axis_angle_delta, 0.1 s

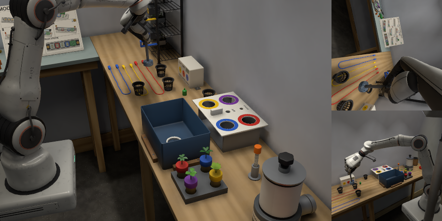R 528 518 241, 49 30 -82, -52 86 1, 0, tips 21 50 176, 23 77 178, 9 63 91, -14 59 80, -31 59 73. Base. Camera 303 -970 800, 17 83 -52, 97 -22 -3

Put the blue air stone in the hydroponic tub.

position: 0.2 -4.6 2.7; rotation: -0.23 0.14 -0.96 3.1; thumb: 0.4 2.1 -0.7; index: 0.4 -2.0 -0.8; middle: 0.0 0.2 -0.2; ring: 0.0 0.2 -0.1; little: 0.0 0.1 -0.1
